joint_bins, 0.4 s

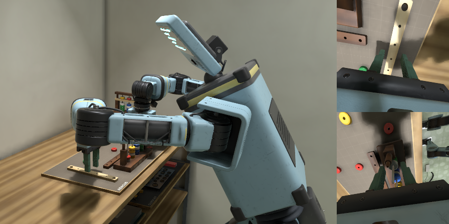R joints 123 26 -87 111 93 -93 -4, 441 -64 98, 0 0 -100, -100 1 0, 38. L joints 128 39 -102 100 94 -81 58, 526 186 48, 0 0 -100, 5 100 0, 40. Torso joints 344. Base. Camera -96 1140 573, 32 -91 -26, -94 -34 5

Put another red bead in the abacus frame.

147 122 143 99 150 108 109 87 127 127 128 127 128 129 127 92 130 128 128 128
